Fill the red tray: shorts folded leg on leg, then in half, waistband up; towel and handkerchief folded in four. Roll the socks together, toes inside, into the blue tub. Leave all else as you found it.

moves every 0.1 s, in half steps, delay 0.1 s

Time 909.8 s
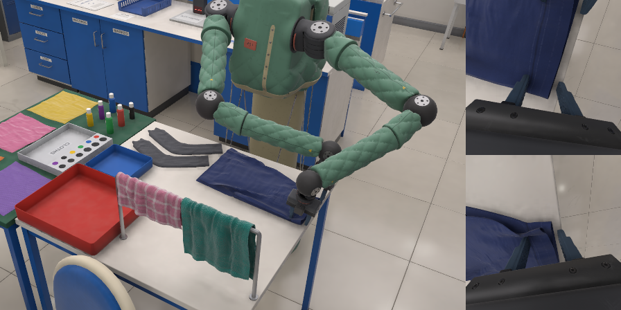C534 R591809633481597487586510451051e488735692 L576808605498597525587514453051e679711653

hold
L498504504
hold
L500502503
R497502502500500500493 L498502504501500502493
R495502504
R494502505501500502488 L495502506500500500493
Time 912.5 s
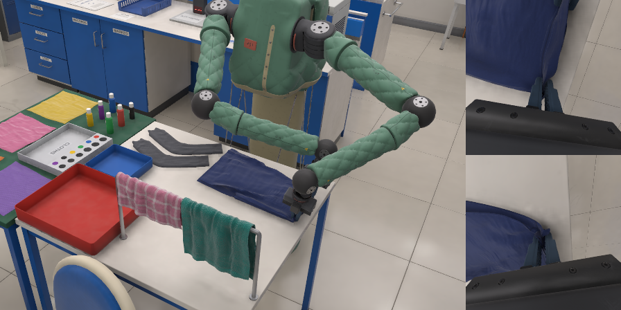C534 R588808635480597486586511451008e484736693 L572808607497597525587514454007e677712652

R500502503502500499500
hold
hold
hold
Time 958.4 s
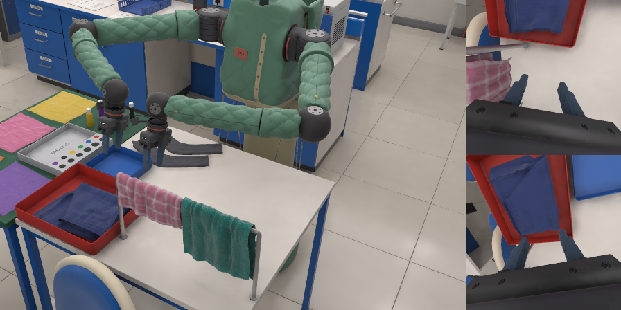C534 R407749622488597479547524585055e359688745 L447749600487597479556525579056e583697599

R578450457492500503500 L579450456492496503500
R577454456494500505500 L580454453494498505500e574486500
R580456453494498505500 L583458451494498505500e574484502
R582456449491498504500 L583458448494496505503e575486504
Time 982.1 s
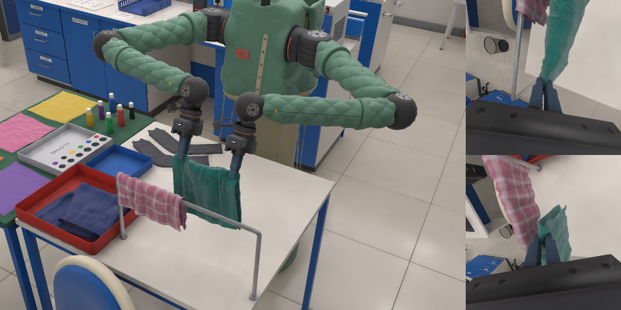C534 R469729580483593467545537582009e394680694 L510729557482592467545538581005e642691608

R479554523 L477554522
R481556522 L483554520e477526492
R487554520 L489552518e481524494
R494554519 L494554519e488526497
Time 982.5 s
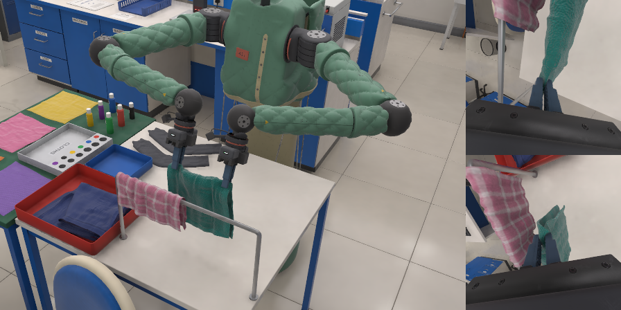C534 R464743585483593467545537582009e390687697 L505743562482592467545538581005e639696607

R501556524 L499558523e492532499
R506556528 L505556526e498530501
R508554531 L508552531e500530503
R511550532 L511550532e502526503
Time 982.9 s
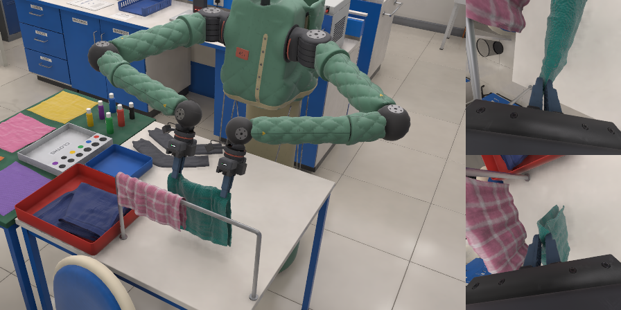C534 R465755589482593467545537581009e388693699 L506754566481592467545538581005e641701608

R516548535 L516548535e506526505
R519548538 L519546538e509522506
R521542542 L520544540
R521542545 L521542545
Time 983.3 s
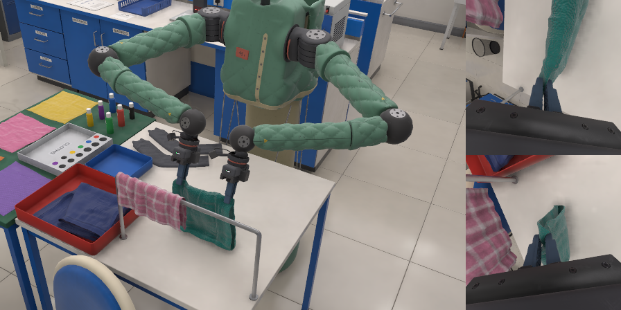C534 R469765596482593467545537581009e387699701 L509766573481592467545538581005e645705610

R522538546 L522540546502500499500
R523540548e504526499 L523540548
R525540547 L523540548
R525540547 L525540547
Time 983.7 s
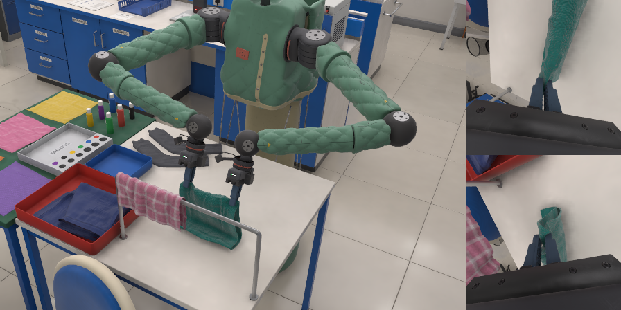C534 R474774605482593467545537581009e386704702 L514775582482593467545538581005e650709613

R523542548 L523540545
R521538545 L521540545e510516507
R522542546 L521542545e510514507
R522540543 L522540546
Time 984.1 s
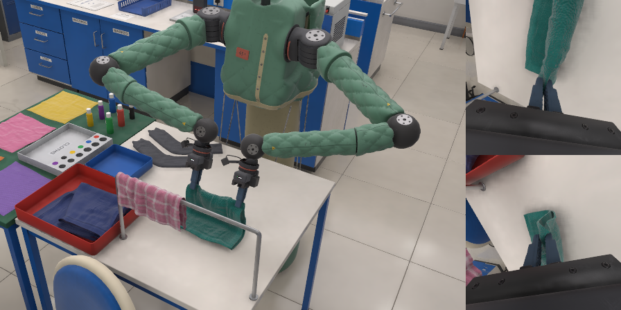C534 R479784615483593467545537581009e386711703 L519784591481592467545538581005e654712615

R522540543 L522540543
R523540545 L521540545
R523540545e509530498 L522542546
R525538547e510528497 L522538546
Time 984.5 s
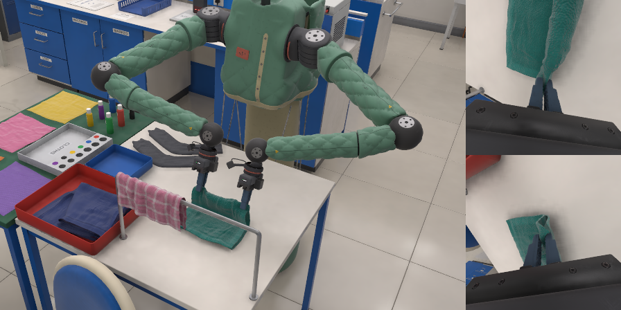C534 R484793624483593467545537581009e387717704 L524794600482593467545538581005e658716618

R522536546e510532500 L523536545
R523536548e510532500 L525536547
R521532545 L523532545
R519524538 L519524538e505510506
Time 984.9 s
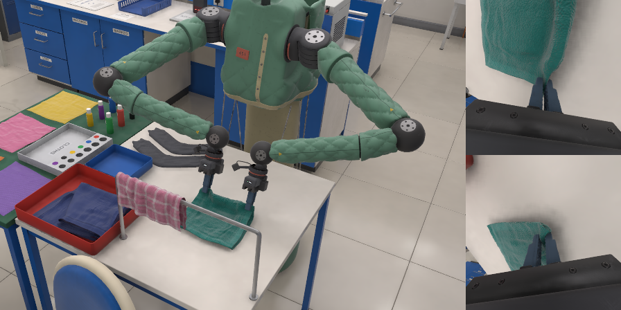C534 R489802633483593467545537582009e388723704 L530802610482593467545538581005e662720621

R514516529 L511516529e501504502
R508512521 L508510521
R504506512 L505504514
L502500506
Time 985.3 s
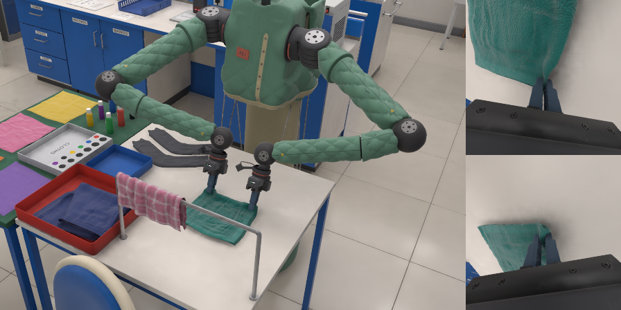C534 R492805638483593467545537582009e389725705 L532806615482593467545538581005e663720622

hold
hold
hold
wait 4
R500498503502500499500 L500500503503500498500
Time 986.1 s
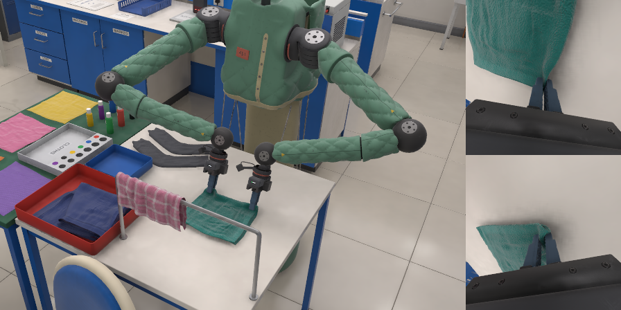C534 R492805638483593467545537582009e389725705 L532806615482593467545538581005e663720622

R500500503506500498500 L501500504506502495500
R501504504511502494500 L501500504511504492500
R502504506516502491510 L502500506514504489510
R502502509516500491506 L504500509517504490500
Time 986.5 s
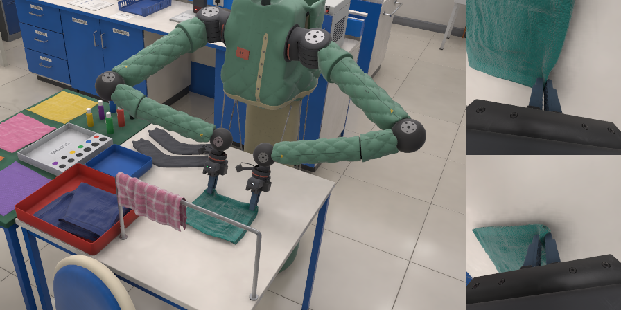C534 R492806639486596475547529584017e389726705 L533807616486596474548529583007e661720621

R504500512516500491511 L505498514517504490521
R508498517514500492500 L508498517516504491500
R510496520512500493500 L508496521511506492500
R512496523512500493500 L511496524510506493500
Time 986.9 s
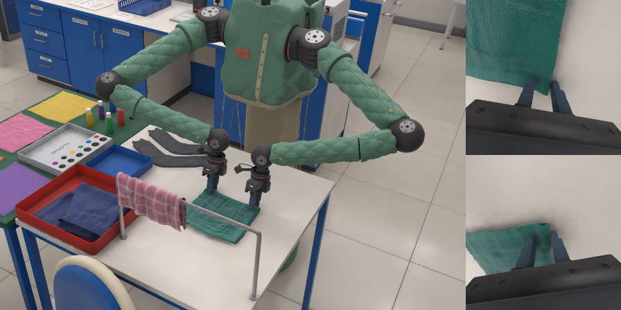C534 R494807642492599485548517586028e388727706 L534807619492599485553517583028e660719620

R512496523511500494500 L511496524510506493500
R508494517508504497500 L509494516506508495500e494492495
R502492509503508498500 L503492508503512498503
R501488504500510497503 L501486502500512497500
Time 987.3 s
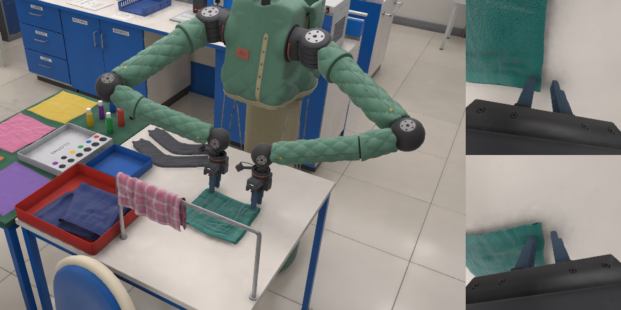C534 R495806645495599491551511586028e389728706 L536806621494599490558511580028e660717620

R501484504500512497504 L501484502500514497500
R502478503502512499500e502492493 L501478502500514497500
R501474502500510500500 L501474502500514497500
R503470500499510498500 L502468499499514498500
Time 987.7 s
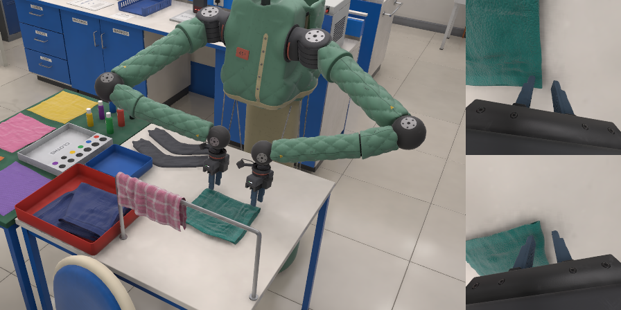C534 R496802645495600492558510581032e388726706 L537802621496600491566509574031e661715619

R502468503499512498500 L502466499499514498503
R502468503499510498500 L502466499502512499500
R501470502502508499503 L502470499502512499500
R501476502502506499500 L502476499499508498500
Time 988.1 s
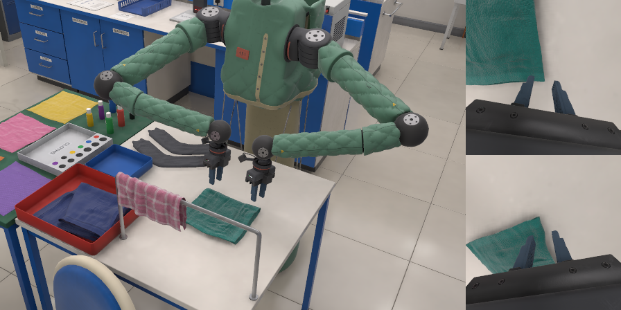C534 R496796645495600492564509577032e388725706 L537796621495600492573509567034e662712620

R501482502500504500500 L502482499499504498500
hold
R498494501
hold
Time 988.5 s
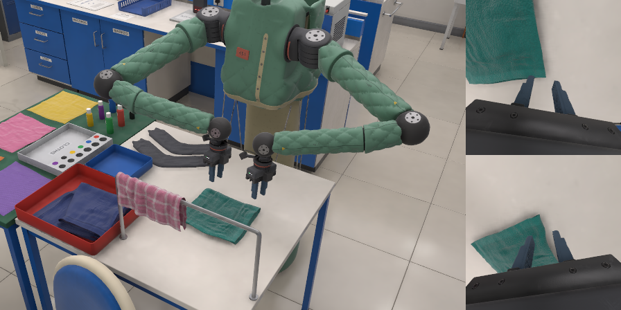C534 R496794644495600492565509575035e388724706 L537794620496600492575508566034e662711620

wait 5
R500500503
hold
L500496503500502500500
hold
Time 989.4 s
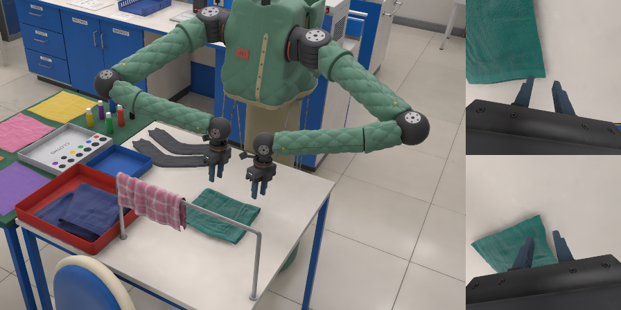C534 R496794645495600492565509575035e388724706 L537794620496600492575508566034e662711620

hold
R501494502500506500500 L498494494500504500500
R503490500499512498500 L495490484500510500503
R504488499499516498500 L493486470501516502500e490488493
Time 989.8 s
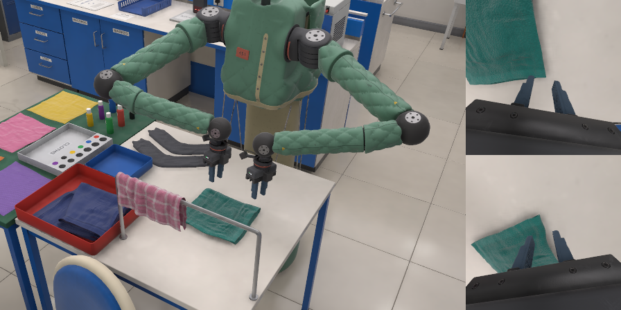C534 R497794644495600493567509573035e388724705 L537793619496600492577508564034e662711620

R504488499500522500503 L491484462503522500500
R509486496498528501500 L491484452503530500500
R512484493497530500505 L489484448503534500500
R515486494499532498500 L489486448503534500500
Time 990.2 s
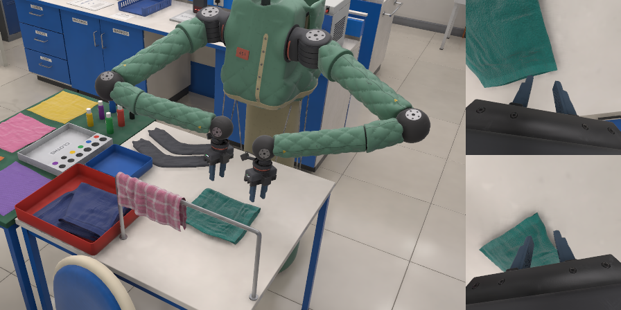C534 R498791643494600493579509560040e390726704 L535791609494600495587508548037e661708618

R518488491499534498500e521510482 L485488449501534502504
R520490490500534500500 L483490450501534502500
R520490487498532501503 L483490453503534500506e470496483
R522494486497532500500 L483492458503534500500e470496483
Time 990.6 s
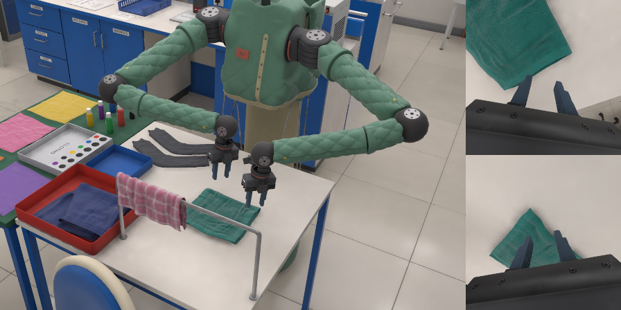C534 R502789641493600494592509539043e395728700 L532789598492600499597508525044e658706616

R524494485499534498500 L482494459501536502500e467498482
R525494487499534498500 L483496463501534502500
R525494484497532500503 L481496464503534500503
R528500481496532501500 L481500467503532500500
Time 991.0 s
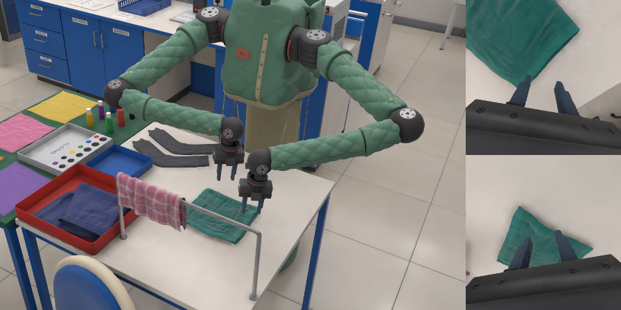C534 R508789637492600495598509515046e401731696 L528789589492600503600508500047e652706613

R531502477496534501500 L479502468501530502500
R533502473494534502500 L477508472502528503500
R535504469494534502500 L475512476502528503500
R538508464494534502500 L473516477502528503500
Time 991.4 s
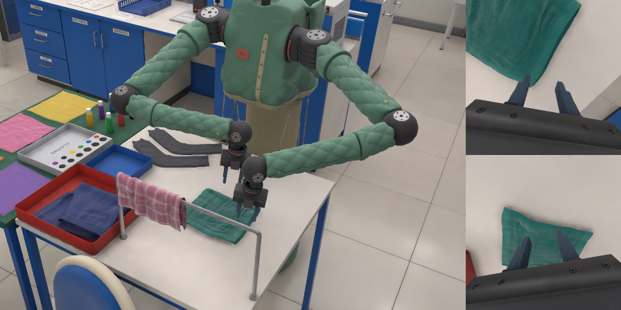C534 R514790631489599494599510490046e409736690 L524791582492599508597510477046e646707611

R538510464495532504503e556516468 L473518480502528503503
R538510464494530502500e556512468 L474520482502526503500
R533510468494526502500 L478520487502522503500
R523508478496518501500 L485514494500516503500
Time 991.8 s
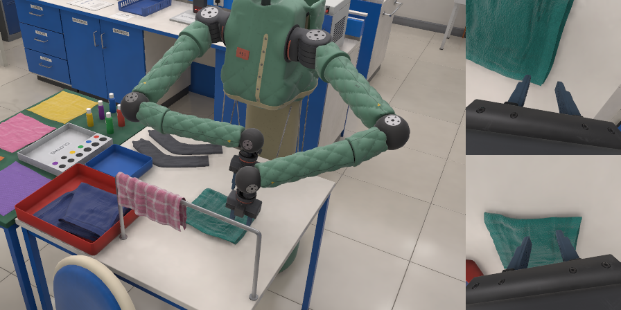C534 R522792622486599493594511467049e420738684 L518795577491599512590513459046e640710608

R518502487497514502500 L488508497498510501500e474506492
R506500495 L493500500500506500500
R503498500 L497496502500502500500
hold
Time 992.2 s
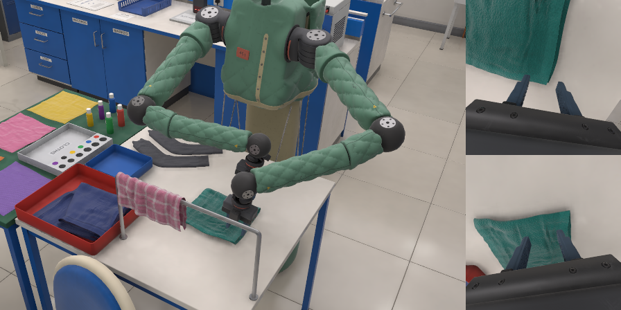C534 R525794619484598493590512458049e423739683 L516797576491599513587514452049e637710608

hold
hold
hold
R504498499 L500498503
R510500497499502498500
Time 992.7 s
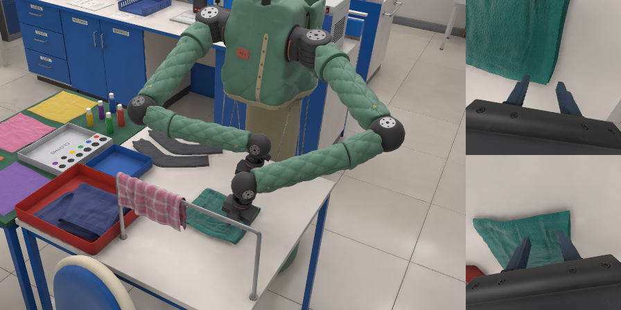C534 R526794619484598493590512459049e424739683 L516798576491599513587514453049e638710608

R518504491499504498500 L500500503
R522508489500504500500 L501504504500500500497
R525514487500506500500 L499508506
R526518485500506500497 L499510506
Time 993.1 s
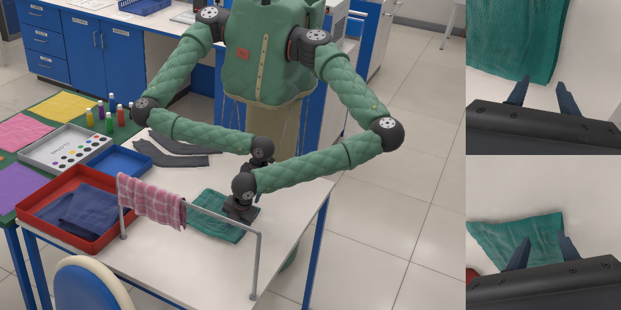C534 R531796616484599494589511456049e429741681 L516799576491599513587514453048e638711608

R519520488500506500500 L499512506
R515520494500506500500 L498514504
R510524497500506500500 L498518504
R506526501 L500518503
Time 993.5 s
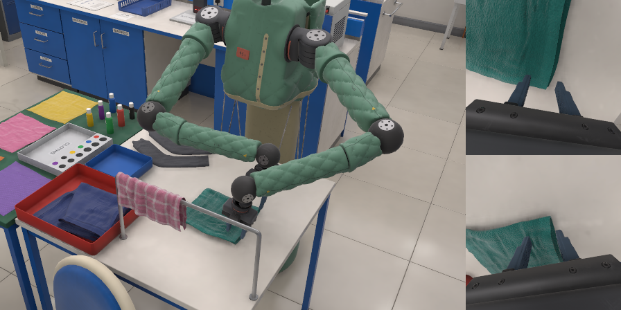C534 R534801614484599495587512452046e434744680 L516803577491599513587514453046e637713608

R503526500e512510499 L500520503
R501524502 L500520503
R501518502 L500516503
R500512503 L500508503
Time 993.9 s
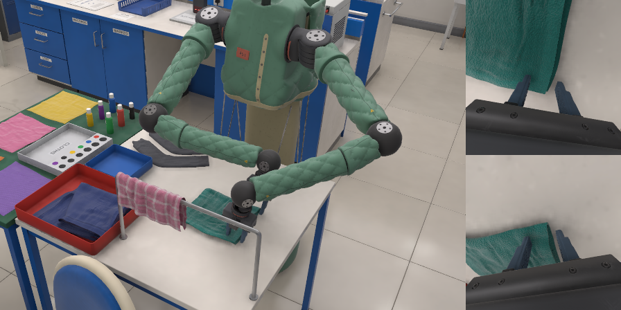C534 R535807614484599495587512451046e435746680 L516808577491599513587514453046e636715608

R500504503 L500502503
hold
hold
R500498503
R498500501 L498500504
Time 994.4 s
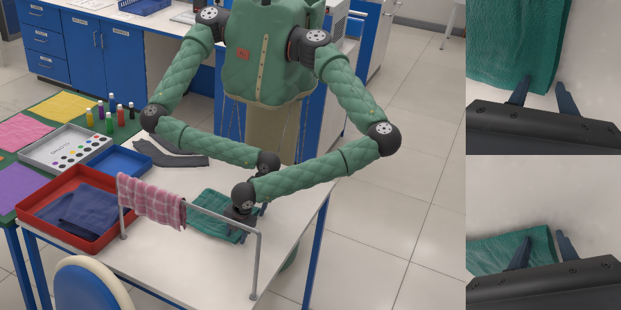C534 R535808614484599495587512451046e435747680 L517808577491599513587514453046e636715608

R498502501
R500502503 L500502503
R500502503 L500502503
R500502503
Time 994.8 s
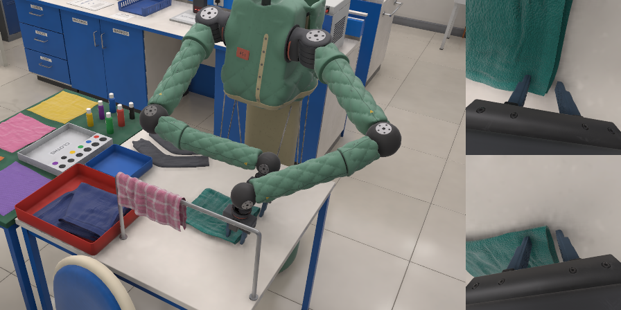C534 R535809614484599495587512451046e435747681 L516809577491599513587514453046e636716608

hold
R500504503
R498504501500500500495 L500504503500500500494
R497502502 L498502504
R495502504500500500490 L496502505500500500490
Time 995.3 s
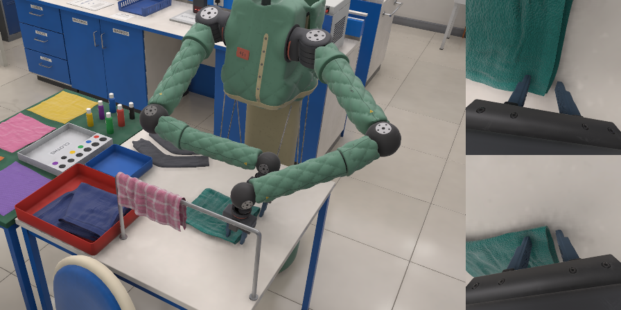C534 R535809614484599495587511451043e435747681 L516809577491599512587514453041e636716608

R494502505 L495502506
R495502506500500500493 L495502506500500500493
R495502506 L492500506
R494502505500500500495 L495500506500500500495
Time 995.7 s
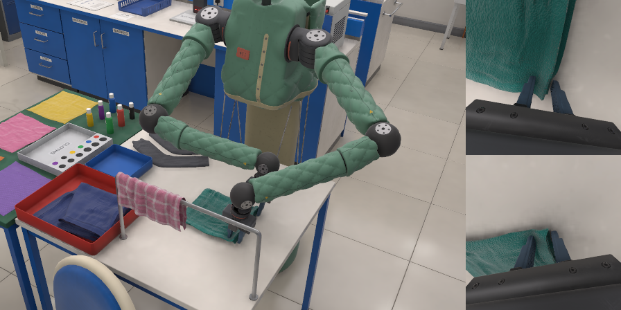C534 R534809614484599495587512451029e434747681 L516809577491599512587514453029e635716608

R494502505 L495502506
R494502505500500500495 L496502505500500500495
R494502505 L496500505
R494502505500500500495 L498502504502500499495
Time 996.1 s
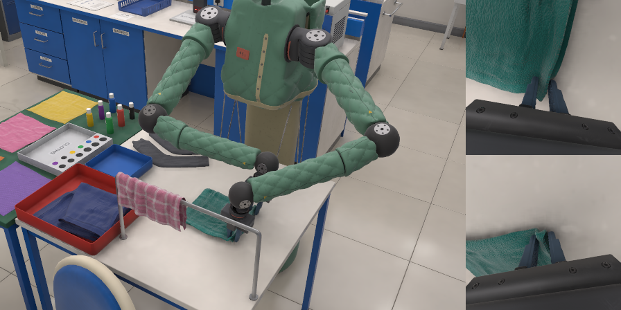C534 R533809614484599495587512452019e433747681 L514809578491599512587514453019e635716608

R494502505 L496502505
R494502505499500498495 L496502505500500500495
R495502506 L496502505
R495504506500500500495 L496502505499500498496
